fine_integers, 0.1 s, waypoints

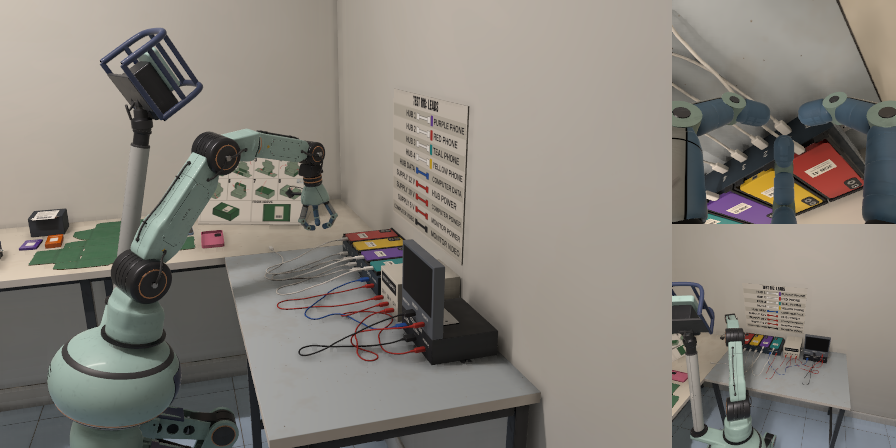R 509 289 104, 10 5 -99, 92 39 11, 27, tips 0 -21 133, 19 11 133, -19 11 133. Base. Camera 125 -1567 710, 22 93 -30, 97 -24 -2
50857,28857,10417,17036,25727,1454,2711,0,-2117,13256,1889,1070,13253,-1889,1086,13252,0,0,0

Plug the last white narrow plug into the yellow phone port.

46429,32672,9110,10655,29341,1098,2751,0,-2182,13291,1905,1084,13223,-1902,1103,13240,20,-4,-8
